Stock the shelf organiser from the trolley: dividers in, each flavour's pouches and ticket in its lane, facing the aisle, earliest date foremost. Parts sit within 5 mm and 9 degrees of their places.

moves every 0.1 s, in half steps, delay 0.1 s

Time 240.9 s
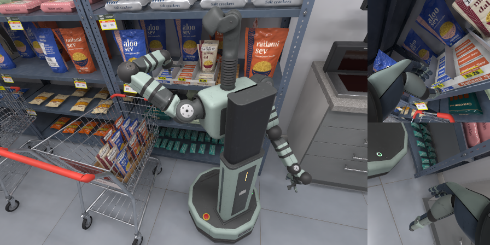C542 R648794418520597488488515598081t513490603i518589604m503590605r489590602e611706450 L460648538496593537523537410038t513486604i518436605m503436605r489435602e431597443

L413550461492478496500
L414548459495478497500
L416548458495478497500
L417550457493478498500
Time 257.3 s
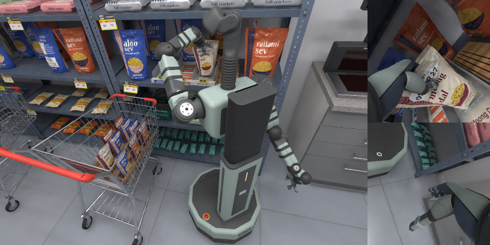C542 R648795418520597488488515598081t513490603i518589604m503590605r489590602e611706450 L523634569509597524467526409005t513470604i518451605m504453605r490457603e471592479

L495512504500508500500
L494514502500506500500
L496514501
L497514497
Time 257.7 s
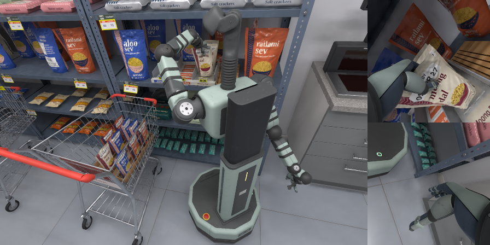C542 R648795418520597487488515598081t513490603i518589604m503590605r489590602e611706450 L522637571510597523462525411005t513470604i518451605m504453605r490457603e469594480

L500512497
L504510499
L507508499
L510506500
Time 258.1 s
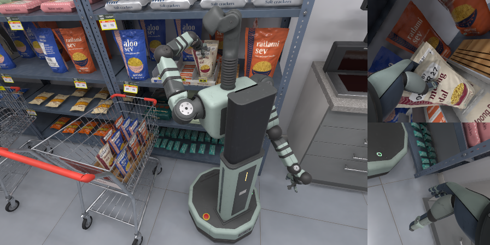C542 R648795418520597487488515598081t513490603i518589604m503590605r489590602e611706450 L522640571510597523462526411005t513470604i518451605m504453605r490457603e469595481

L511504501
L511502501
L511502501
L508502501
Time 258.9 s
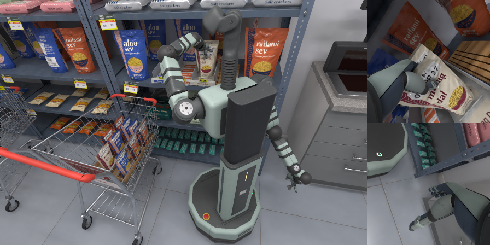C542 R648795418520597488488515598081t513490603i518589604m503590605r489590602e611706450 L526641572510597523462526411005t513469604i518451605m504453605r490457602e472596482

Lt499499500i500501500m500499500r500499500
Lt499504500i500496500m500495500r500493500
Lt499509500i500491500m500490500r500485501
Lt499511500i500490500m500489500r500488500
Lt500510500r500491499
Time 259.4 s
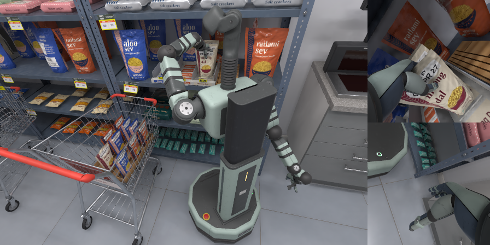C542 R648795418520597488488515598081t513490603i518589604m503590605r489590602e611706450 L526641572510597523462525411019t513476604i518444605m504444605r490446603e472596482

Lt500505500r500495499
hold
hold
L500494497503500500500t500503500i500497500m500497500r500496500e496504501
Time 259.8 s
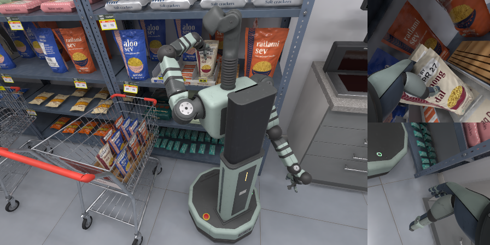C542 R648795418520597487488515598081t513490603i518589604m503590605r489590602e611706450 L526641572510597523462526411028t513481604i518441605m504441605r489441602e472596482

L499486496504498499500t500505500i500495500m500495500r500494500
L499474496506494498500
L499458496510490497500
L499446493515488496500
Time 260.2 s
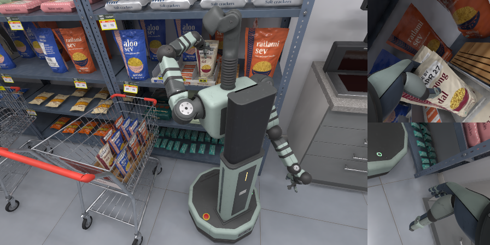C542 R648795418520597487488515598081t513490603i518589604m503590605r489590602e611706450 L526636572510595529466530411037t512486604i518436605m504436605r489435602e472594481

L498440491516486494500
L494440484518486493500
L489444468516490494500
L480450451515492496500
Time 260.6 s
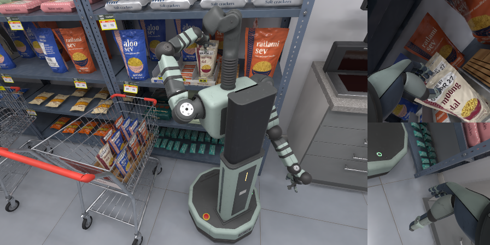C542 R648795418520597487488515598081t513490603i518589604m503590605r489590602e611706450 L525624569511591541476542413038t512486604i518436605m504436605r489435602e469589475

L475458438510496497500
L476470439509498498500e457486460
L483480454
L490490475502500499500
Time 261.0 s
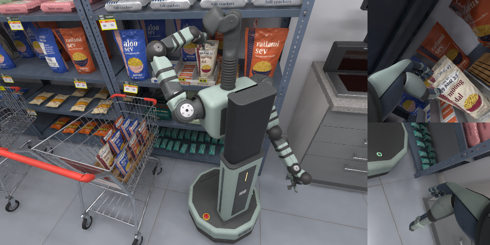C542 R648795418520597488488515598081t513490603i518589604m503590605r489590602e611706450 L521617558511587547479548415038t512486604i518436605m504436605r489435602e461585467

L497496490
hold
hold
L499498498
L495500497
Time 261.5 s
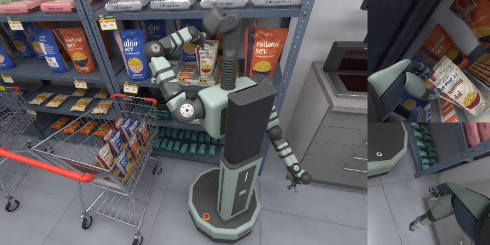C542 R648795418520597488488515598081t513490603i518589604m503590605r489590602e611706450 L521616557512587547479549415038t512486604i518436605m504436605r489435602e460585466

L485504494500498500500
L470512489500494500500
L453518481498490501500
L437524474497486500500
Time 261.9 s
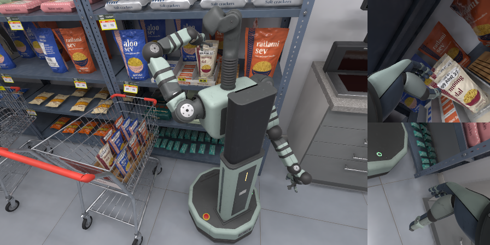C542 R648795418520597488488515598081t513490603i518589604m503590605r489590602e611706450 L516618555510588547481548414038t512486604i518436605m504436605r489435602e457585463

L420530470497482500500
L409536466496478501500
L405538464496478501500e454516466
L404540465496478501500e451520466
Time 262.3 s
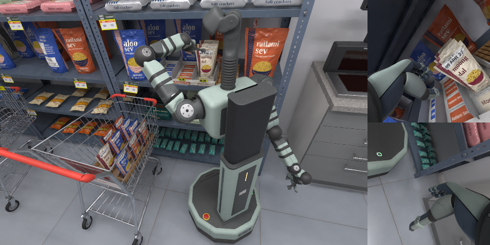C542 R648795418520597488488515598081t513490603i518589604m503590605r489590602e611706450 L499625548504589546493546411038t512486604i518436605m504436605r489435602e447587456

L404542465496478501500e454520463
L404542463493478501500e458520462
L406542461494476499500e458524462
L408544462496476501500
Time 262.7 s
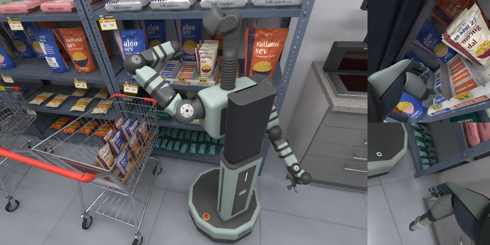C542 R648795418520597488488515598081t513490603i518589604m503590605r489590602e611706450 L478635540496591542508542410038t512486604i518436605m504436605r489435602e437592448

L410548460494476499500
L410548457494476499500
L410548457494476499500
L412550456494476499500
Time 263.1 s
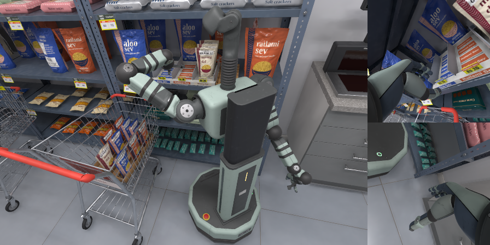C542 R648795418520597488488515598081t513490603i518589604m503590605r489590602e611706450 L459645531490592538524539411038t512486604i518436605m504436605r489435602e430598439

L413550458496476498500e468542461
L413550458496476498500e468548461
L413552458496476498500e471548459
L413552458496476498500e476548458
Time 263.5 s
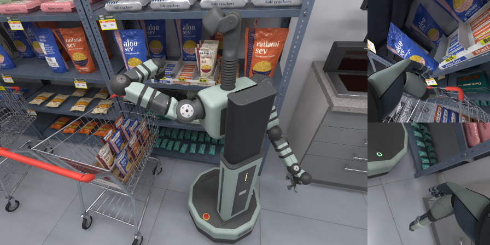C542 R648794418520597488488515598081t513490603i518589604m503590605r489590602e611706450 L440657522485594532540535416038t512486604i518436605m504436605r489435602e423608430

L414552459496476498500e477550457
L414552459496478498500
L413552458496478498500
L412552459496478498500
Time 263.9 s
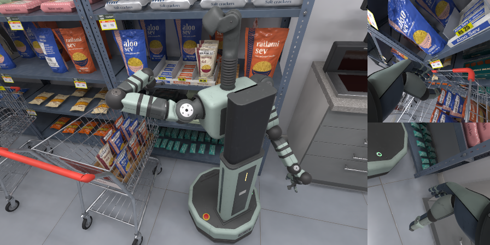C542 R648795418520597488488515598081t513490603i518589604m503590605r489590602e611706450 L422668512482595527555532423038t512486604i518436605m504436605r489435602e418619419

L413552461496478498500
L414552459497478497500
L416552458497478497500
L416550455497478497500
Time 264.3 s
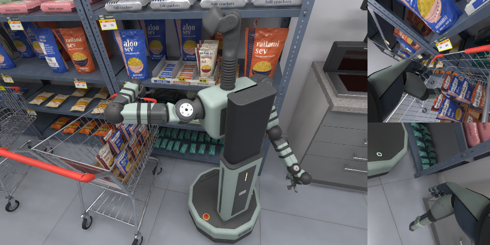C542 R648794418520597488488515598081t513490603i518589604m503590605r489590602e611706450 L403680503480596521567529432038t512486604i518436605m504436605r489435602e418630410

L416550452497480497500
L418548448497480497500
L420546444499480498500
L423546442499482498500
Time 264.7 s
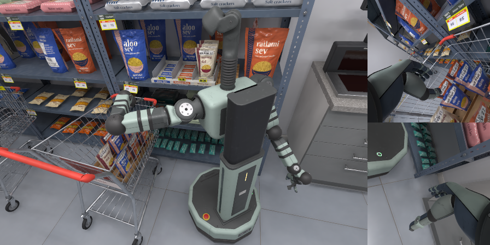C542 R648794418520597488488515598081t513490603i518589604m503590605r489590602e611706450 L385691492480597515578525443038t512486604i518436605m504436605r489435602e419638402

L423546442497482497500
L422546440497482497500
L422546440499482498500
L425548440499482498500
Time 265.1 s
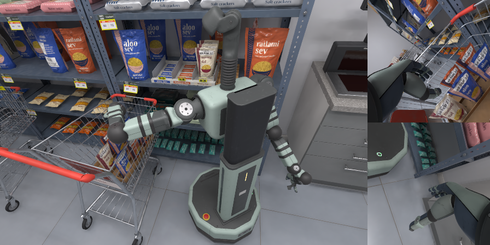C542 R648794418520597488488515598081t513490603i518589604m503590605r489590602e611706450 L368702478480597511585523453038t512486604i518436605m504436605r489435602e421642397

L424546443499482496500
L431548448499484496500
L442550458499486498500
L458550468500490500500
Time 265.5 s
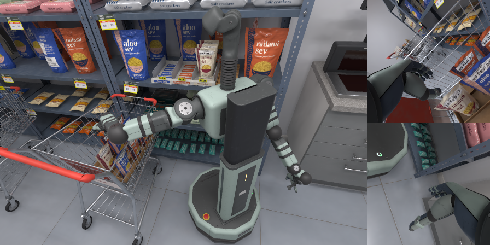C542 R648794418520597488488515598081t513490603i518589604m503590605r489590602e611706450 L352713466482598508591520464038t512486604i518436605m504436605r489435602e420641401

L472544479500494500500
L484534487500496500500
L493524495
L499514498
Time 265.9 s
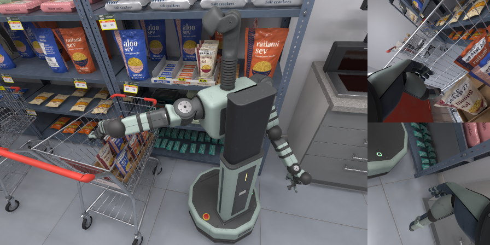C542 R648794418520597488488515598081t513490603i518589604m503590605r489590602e611706450 L346721461482598507593519468038t512486604i518436605m504436605r489435602e418639407

L501506502
hold
hold
hold
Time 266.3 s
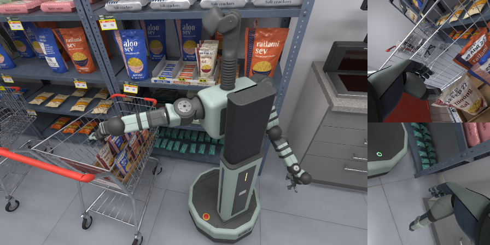C542 R648794418520597488488515598081t513490603i518589604m503590605r489590602e611706450 L346723461482598507593520468038t512486604i518436605m504436605r489435602e418639408

hold
hold
L504496502
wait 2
L501498502
hold
L501500502
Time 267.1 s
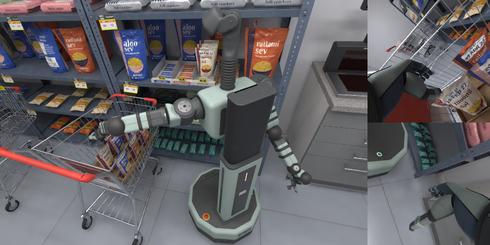C542 R648794418520597488488515598081t513490603i518589604m503590605r489590602e611706450 L346723461482598507593520468038t512486604i518436605m504436605r489435602e418639408

L503508500
L503520500499500498500
L502536499499498498500
L502550499
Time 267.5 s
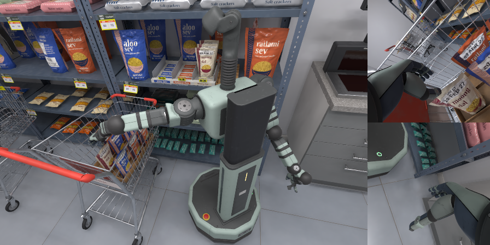C542 R648794418520597488488515598081t513490603i518589604m503590605r489590602e611706450 L347727461482598506593519469038t512486604i518436605m504436605r489435602e417639412

L503556500
L504558502
L504556502
L503554500
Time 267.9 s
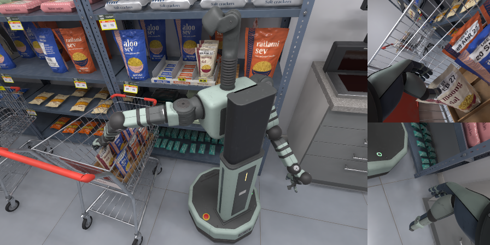C542 R648794418520597488488515598081t513490603i518589604m503590605r489590602e611706450 L347739461482598506593519469038t512486604i518436605m504436605r489435602e416644422

L503550500
L503546500500500500500
L503534500
L504522502502500499500
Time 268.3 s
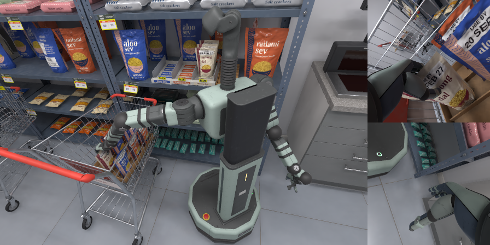C542 R648794418520597488488515598081t513490603i518589604m503590605r489590602e611706450 L347749461482598506593519469038t512486604i518436605m504436605r489435602e417652429

L503510500
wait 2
Lt500498500i500502500m500501500r500502500
Lt500495500i500505500m500504500r500505500
Li500506500
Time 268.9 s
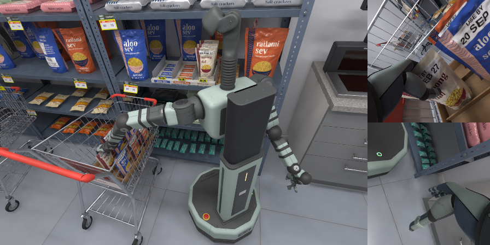C542 R648794418520597488488515598081t513490603i518589604m503590605r489590602e611706450 L347750461482598506593519469036t513485604i518437605m504436605r489436602e417653429

Lt500496500i500506500m500504500r500505500
Lt500497500i500506500m500504500r500505500
Lt500497500i500506499m500504500r500505500
Lt500497500i500506499m500504500r500505500
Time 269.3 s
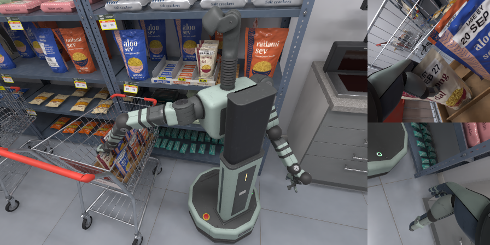C542 R648794418520597488488515598081t513490603i518589604m503590605r489590602e611706450 L347750461482598506593519469026t513481604i518443606m504441605r489442602e417653429

Lt500496500i500506500m500504500r500505500
Lt500495500m500504500r500505500
Li500505500m500504500r500505500
Lt500494500i500505500m500504500r500505500
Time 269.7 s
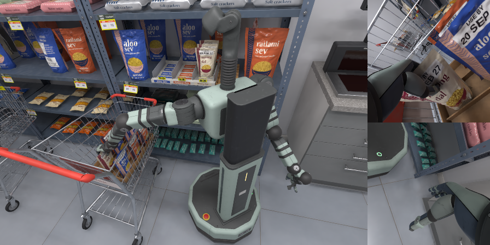C542 R648794418520597488488515598081t513490603i518589604m503590605r489590602e611706450 L347750461482598506593519469019t513479605i518449606m504446605r489447602e417653429

Lt500494500m500505500r500505500
Lt500493499m500505500
Lt500492499m500505500
Lt500492499
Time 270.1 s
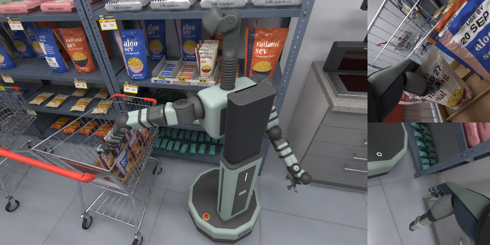C542 R648794418520597488488515598081t513490603i518589604m503590605r489590602e611706450 L347750461482598506593519469012t513476605i518452606m504451605r489452603e417653429

hold
Lt500495499i499505499r500504500
Li499506498m500502499r500507500
Lr500508499
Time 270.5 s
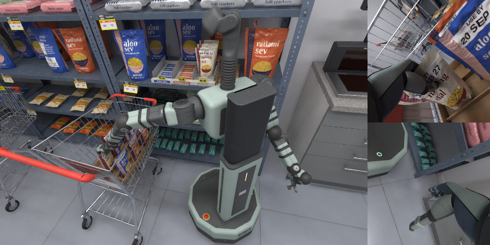C542 R648794418520597488488515598081t513490603i518589604m503590605r489590602e611706450 L347750461482598506593519469008t513473605i518453606m504453606r489453603e417653429

Lt500495499i500504499
hold
hold
Lm500501500
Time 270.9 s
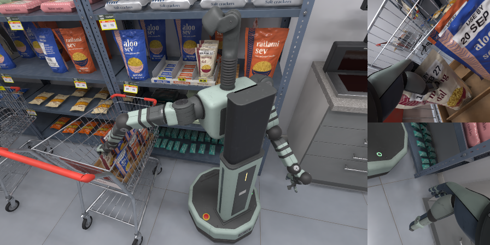C542 R648794418520597488488515598081t513490603i518589604m503590605r489590602e611706450 L347750461482598506593519469006t513473605i518455606m504454605r489459602e417653429

L502492499i500503499r501502500
L500484500
L500470500498500501500m500501500
L500452500r500502499e493466467
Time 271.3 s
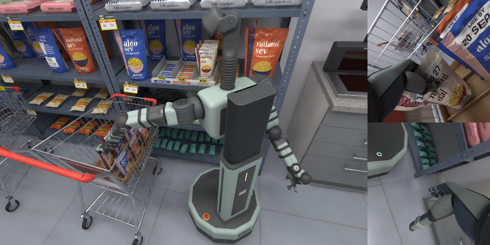C542 R648794418520597488488515598081t513490603i518589604m503590605r489590602e611706450 L346747461482598506593519469006t513473605i518455606m504454605r489459603e417650428

L500432497
L500418497t499496499
L500408497
L500402497
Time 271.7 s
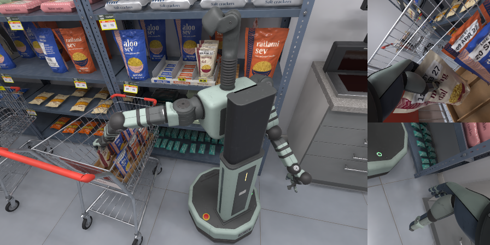C542 R648794418520597488488515598081t513490603i518589604m503590605r489590602e611706450 L347732461482598506593519469006t513473605i518455606m504455605r489460602e416641415

L500398497499500498500
L499394498497500497500
L500392500498500494500
L500394500496500493500
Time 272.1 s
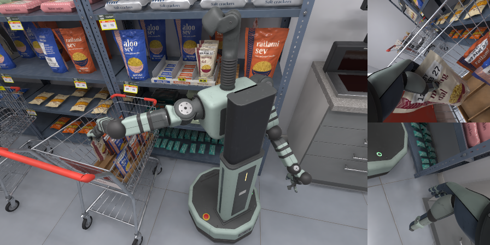C542 R648794418520597488488515598081t513490603i518589604m503590605r489590602e611706450 L347711461485599505594516468006t513473605i518455606m504455605r489460602e419640402

L502402499498500491500
L502412499498500491500
L502436499498500494500
L500456500497500497500
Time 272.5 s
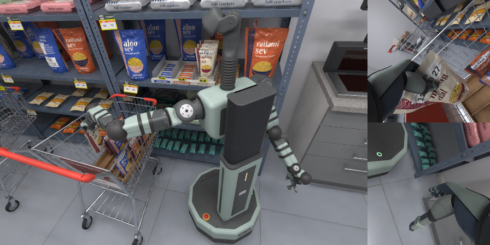C542 R648794418520597488488515598081t513490603i518589604m503590605r489590602e611706450 L347693461491599504594510468006t513473605i518455606m504455605r489460602e419638401

L500478500
hold
hold
hold
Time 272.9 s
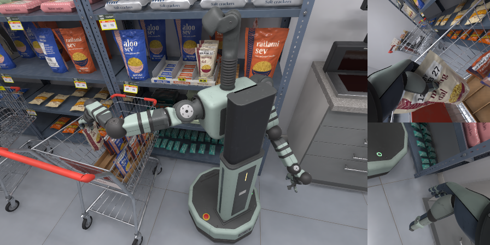C542 R648794418520597488488515598081t513490603i518589604m503590605r489590602e611706450 L347691461492600503594509468006t513473605i518455606m504455605r489460602e419637402

L503498500
hold
hold
hold
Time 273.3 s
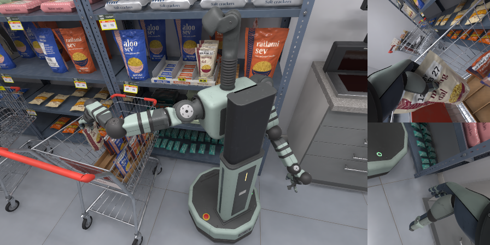C542 R648794418520597488488515598081t513490603i518589604m503590605r489590602e611706450 L347691461492600503594509468006t513473605i518455606m504455605r489460602e419637402

hold
L508494506
L516490513500504500500
L528484521501508502500
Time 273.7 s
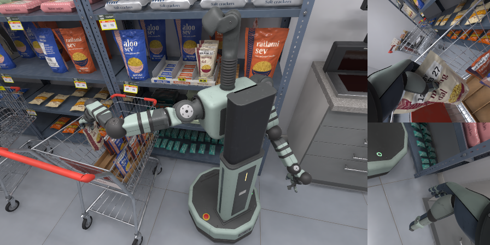C542 R648794418520597488488515598081t513490603i518589604m503590605r489590602e611706450 L348690462492600503594509467006t513473605i518455606m504455605r489460602e419637402

L538480531501510502500
L552474540500512503500
L562470550500514503500
L573466559501518502500
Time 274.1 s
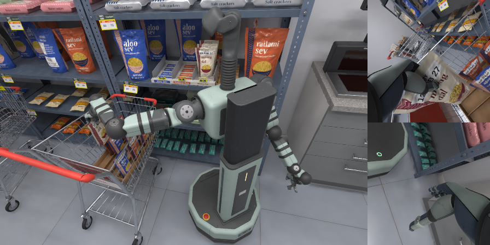C542 R648794418520597488488515598081t513490603i518589604m503590605r489590602e611706450 L358685471490599505590511459006t513473605i518455606m504455605r489460602e419637401

L578462563501520502500
L580458566501520502500
L580460566501520502500
L580460566501522502500e496468529
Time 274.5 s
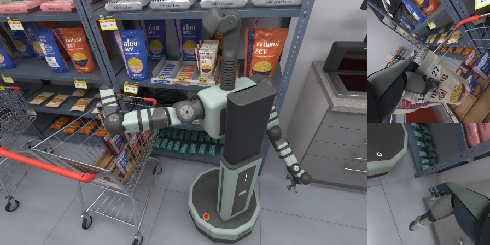C542 R648794418520597488488515598081t513490603i518589604m503590605r489590602e611706450 L374677485489599507583513446006t513473605i518455606m504455605r489460602e419631405

L584460563501522502500e497468531
L584462560501522502500e498466533
L586460556501522502500
L589458551501522502500
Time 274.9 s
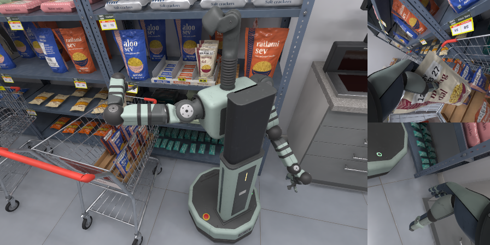C542 R648794418520597488488515598081t513490603i518589604m503590605r489590602e611706450 L389670497489599510574514435006t513473605i518455606m504455605r489460603e418625410

L589458548503522503500
L592458546503522503500
L594458542503524500500
L594456542503524500500
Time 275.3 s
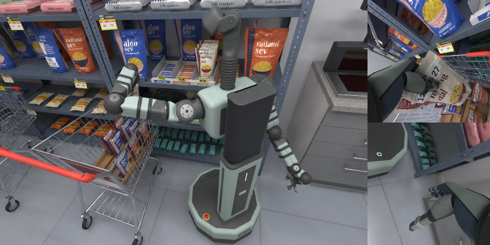C542 R648794418520597488488515598081t513490603i518589604m503590605r489590602e611706450 L411660508490599514560517422006t513473605i518455606m504455605r489460603e420614419

L594458539503524503500
L594458539503524503500
L596458537503524500500e519462539
L597456536503524500500e522464539
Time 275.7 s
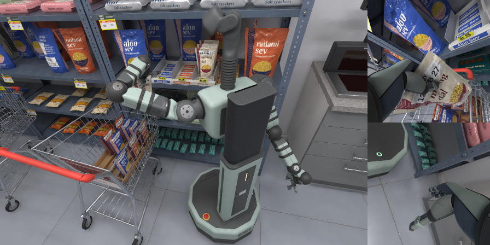C542 R648795418520597488488515598081t513490603i518589604m503590605r489590602e611706450 L431651517491598517545520413006t513473605i518455606m504455605r489460603e424605427

L595460533503524500500
L596458532504524502500
L598456531504526502500
L597458529503526500500
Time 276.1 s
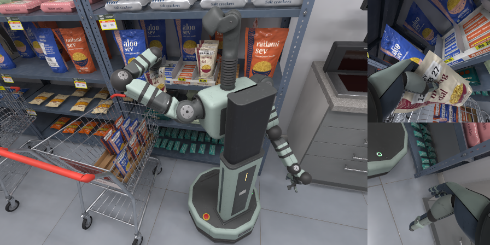C542 R648795418520597488488515598081t513490603i518589604m503590605r489590602e611707450 L451642525493597521529522407006t513473605i518455606m504455605r489460603e430596435

L597458529503524500500
L597460526504524499500
L598460525504524499500e532474536
L599460522506524501500e535476536
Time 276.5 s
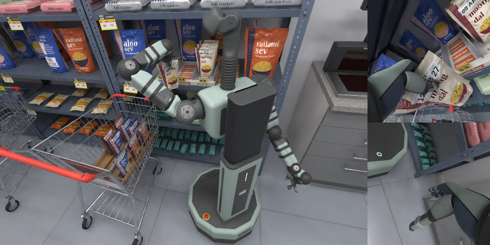C542 R648795418520597488488515598081t513490603i518589604m503590605r489590602e611706450 L472633531497597525511525404006t513473605i518455606m504455605r489460603e438589442

L597464521504524502500e539476535
L599464519503524500500
L599464516504524499500
L599464516504524499500
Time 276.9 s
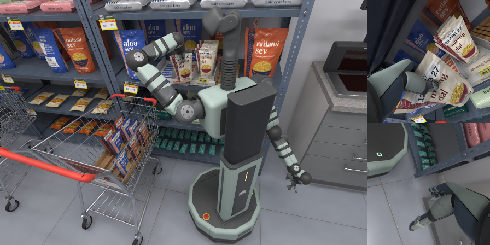C542 R648795418520597488488515598081t513490603i518589604m503590605r489590602e611706450 L494625536501596528494528404006t513473605i518455606m504455605r489460603e447584449

L595468520504522499500
L585478528502518499500
L575488537502516499500
L559502540503512500500e535508546
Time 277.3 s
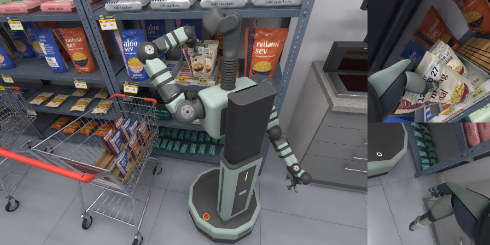C542 R648795418520597488488515598081t513490603i518589604m503590605r489590602e611706450 L512620543506596529481529406006t513473605i518455606m504455605r489460602e458581457

L543518540503508500500e527514545
L527528535502504499500
L514534530502502499500
L508536519
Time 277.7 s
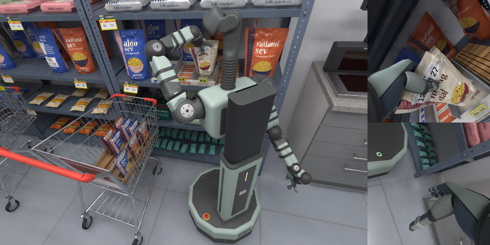C542 R648795418520597488488515598081t513490603i518589604m503590605r489590602e611706450 L519626551507595529477530408006t513473605i518455606m504455605r489460602e463584466

L505532509
L501524502
L499514498
L497506497
